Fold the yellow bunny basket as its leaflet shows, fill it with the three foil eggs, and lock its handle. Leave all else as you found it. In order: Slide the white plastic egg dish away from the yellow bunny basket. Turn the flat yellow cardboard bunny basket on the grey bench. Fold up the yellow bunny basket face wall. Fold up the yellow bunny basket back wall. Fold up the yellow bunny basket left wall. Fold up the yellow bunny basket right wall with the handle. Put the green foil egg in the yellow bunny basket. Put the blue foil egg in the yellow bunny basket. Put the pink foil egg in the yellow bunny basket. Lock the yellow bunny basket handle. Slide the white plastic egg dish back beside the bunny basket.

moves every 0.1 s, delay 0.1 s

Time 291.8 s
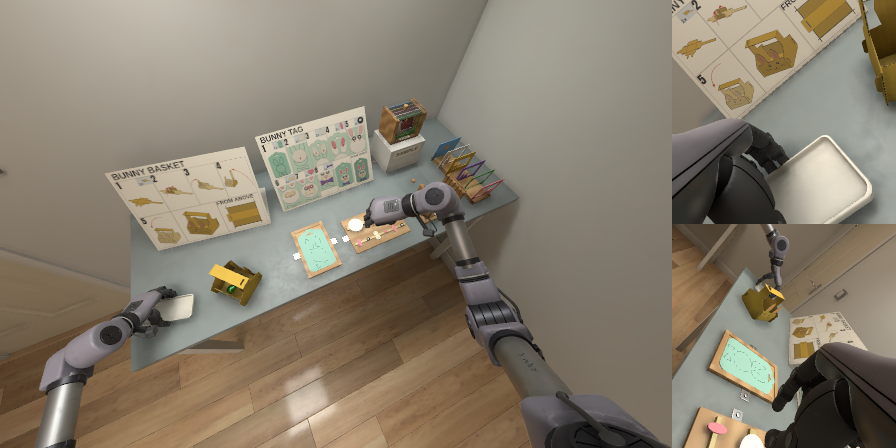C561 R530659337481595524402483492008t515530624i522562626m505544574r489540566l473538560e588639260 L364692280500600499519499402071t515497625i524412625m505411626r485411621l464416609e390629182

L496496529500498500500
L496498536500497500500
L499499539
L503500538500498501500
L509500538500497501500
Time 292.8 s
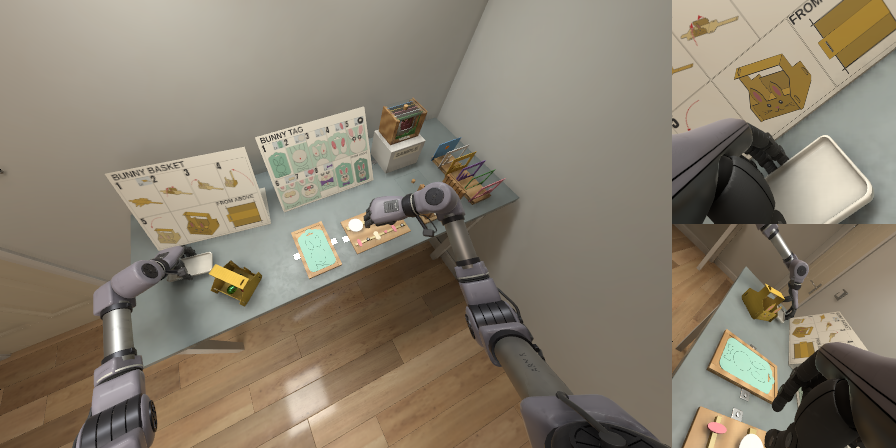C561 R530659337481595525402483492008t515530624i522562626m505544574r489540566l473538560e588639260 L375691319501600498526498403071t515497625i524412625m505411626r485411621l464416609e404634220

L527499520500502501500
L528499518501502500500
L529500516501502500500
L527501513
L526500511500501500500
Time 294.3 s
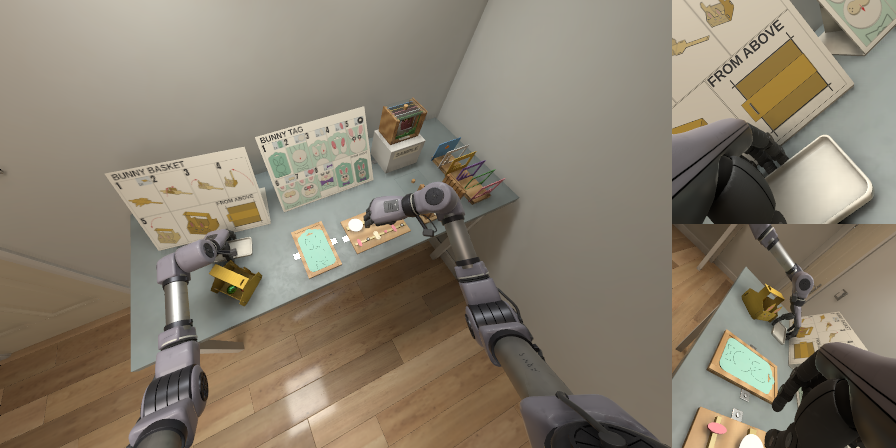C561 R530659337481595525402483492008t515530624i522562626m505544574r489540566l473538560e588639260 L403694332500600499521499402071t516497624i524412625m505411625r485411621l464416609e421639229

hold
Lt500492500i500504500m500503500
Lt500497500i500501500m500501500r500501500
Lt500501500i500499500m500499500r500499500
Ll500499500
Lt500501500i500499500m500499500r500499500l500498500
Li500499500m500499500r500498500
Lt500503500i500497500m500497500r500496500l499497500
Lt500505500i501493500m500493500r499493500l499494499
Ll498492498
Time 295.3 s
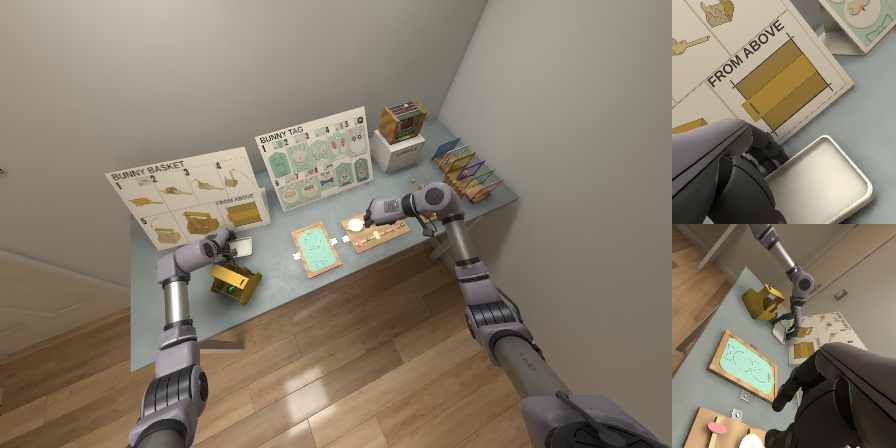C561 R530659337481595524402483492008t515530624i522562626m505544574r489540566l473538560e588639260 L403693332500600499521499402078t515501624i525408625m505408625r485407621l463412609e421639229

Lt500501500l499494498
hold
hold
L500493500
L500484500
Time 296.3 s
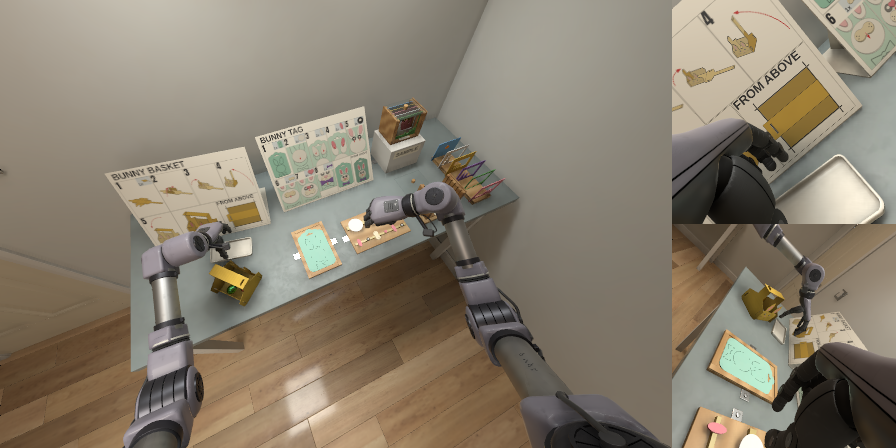C561 R530659337481595524402483492008t515530624i522562626m505544574r489540566l473538560e588639260 L403679332500600499519499402085t515503625i525403625m505403625r485403621l462405607e418638229

L499462500504512505500
L500468500504513505500
L501473499504514505500
L501478499505515505500
L500479499505515506500
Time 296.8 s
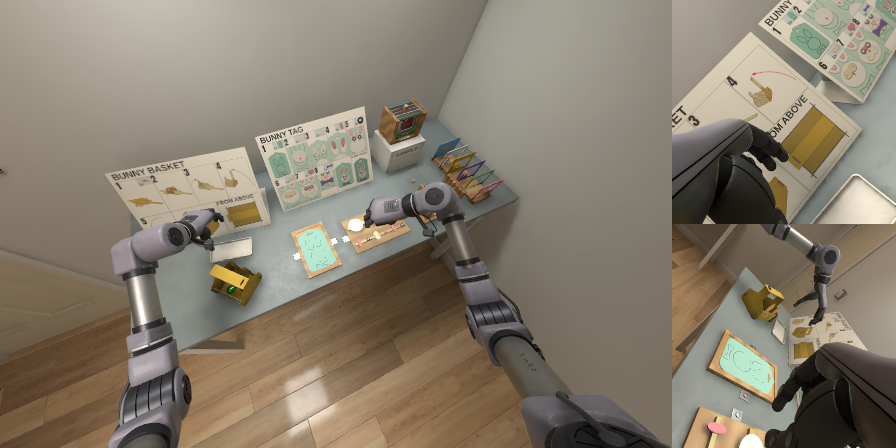C561 R530659337481595524402483492008t515530624i522562626m505544574r489540566l473538560e588639260 L403660332492599508497507400085t515503625i525403625m505403625r485403621l462405607e413636228

L500481499505514506500
L501482499505514505500
L501483499505514505500
L501483500505513505500
L501484500503510504500
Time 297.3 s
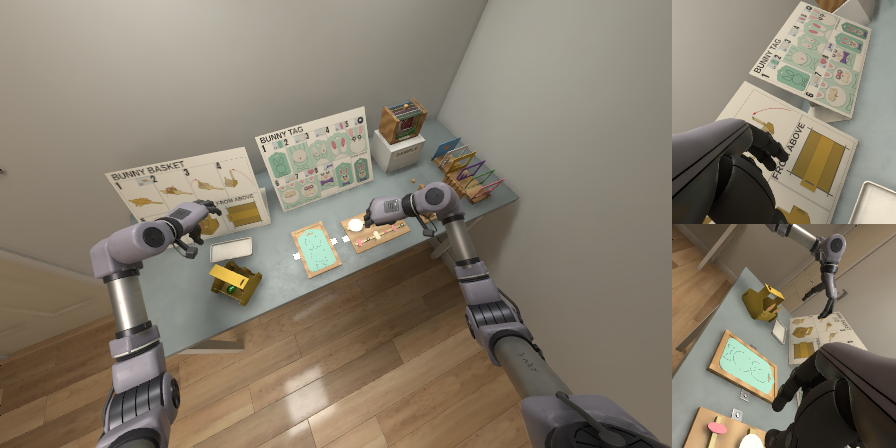C561 R530659337481595524402483492008t515530624i522562626m505544574r489540566l473538560e588639260 L403649332485597521469515406085t515503625i525403625m505403625r485403621l462405607e409634226

L501485500502507502500
L500492500
L500498500
L501500500500500500500
hold
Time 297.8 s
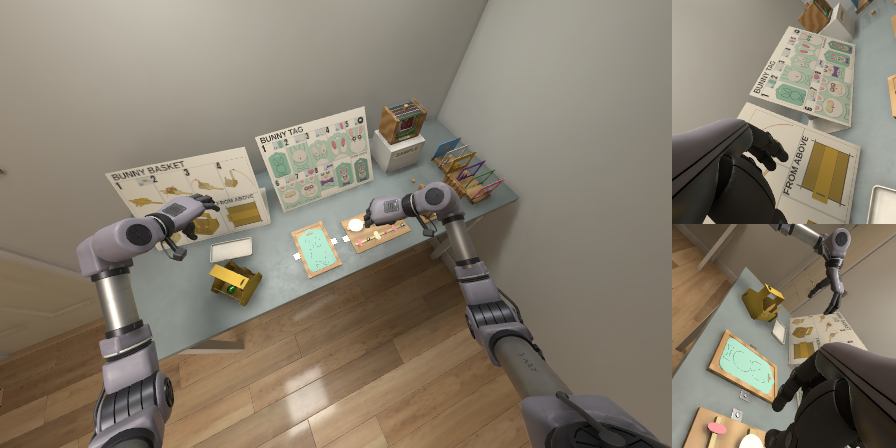C561 R530659337481595524402483492008t515530624i522562626m505544574r489540566l473538560e588639260 L403644332484595526458517411085t515503625i525403625m505403625r485403621l462405607e407633227

Rt500498500i500502500 Lt500502500i500498500m500498500r500498500l500498499
Rt500495500i501506500 Lt500505500i500495500m500495500r500495500l499496498
Rt500492500i501509500 Lt500508499i501492499m500491500r499492500l499494497
Rt500490500i501510500 Ll499495497
Rt500489500i501511500 Lt500504499r500496500
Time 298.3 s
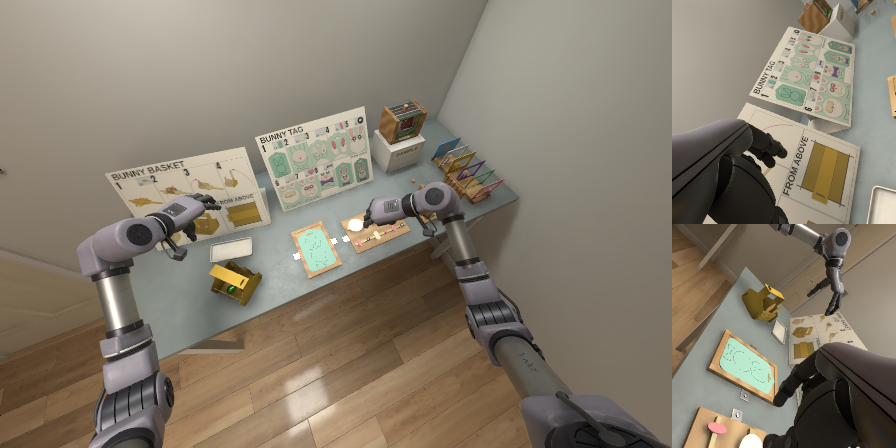C561 R530659337481595525402483492020t515522624i523571626m505544574r489540566l473538560e588639260 L404644332484595526458517411096t515510624i526395625m505395625r484395621l461399604e407633227

Rt500488500i501511500
Rt500488500i501511500
Rt500489500i501511500
Rt500489500i501510500
Rt500489500i501510500
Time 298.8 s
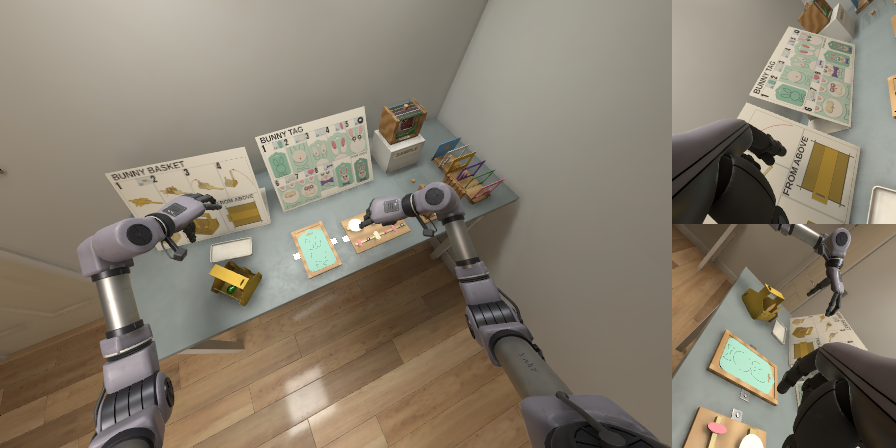C561 R530659337481595524402483492046t515505624i524589626m505544574r489540566l473538560e588639260 L404644332484595526458517411096t515512623i526394624m505394625r484394621l460398603e407633227

Rt500489500i501510500
Rt500489499i501511499
Rt500491499i501509499
Rt500494499
hold
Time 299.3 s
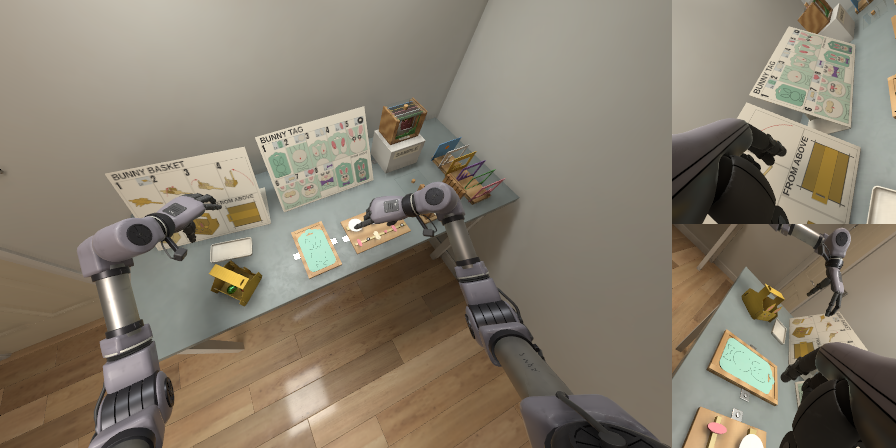C561 R530659337481595524402483492071t515489623i526605625m505544574r489540566l473538560e588639260 L404644332484595526458517411096t515512623i526394624m505394625r484394621l460398603e407633227

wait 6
R499500499
hold
R500500500
hold
hold
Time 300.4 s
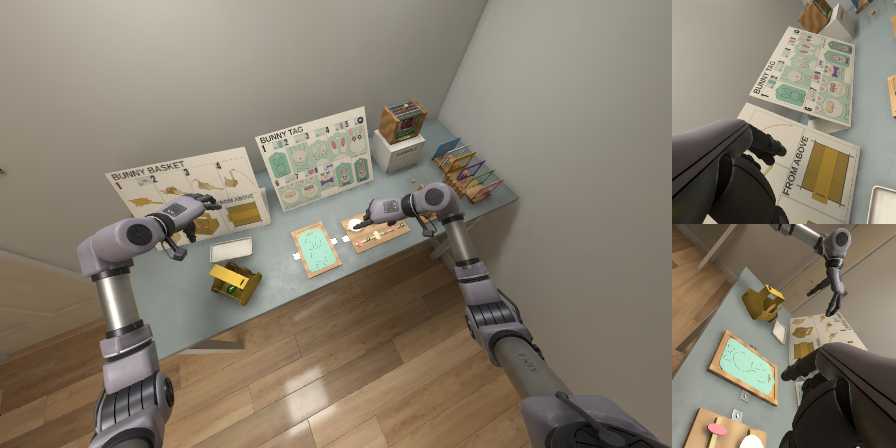C561 R530659337481595524402483492071t515488623i526605625m505544574r489540566l473538560e588639260 L404644332484595526458517411096t515512623i526394624m505394625r484394621l460398603e407633227

hold
hold
hold
hold
hold
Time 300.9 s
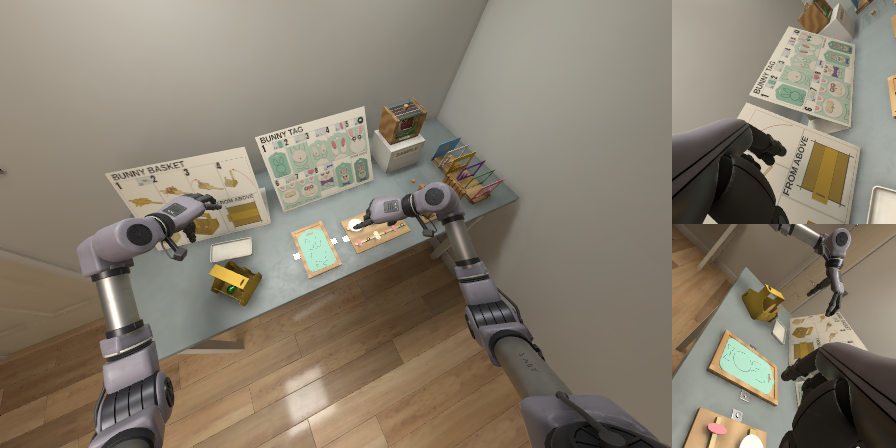C561 R530659337481595524402483492071t515488623i526605625m505544574r489540566l473538560e588639260 L404644332484595526458517411096t515512623i526394624m505394625r484394621l460398603e407633227

done
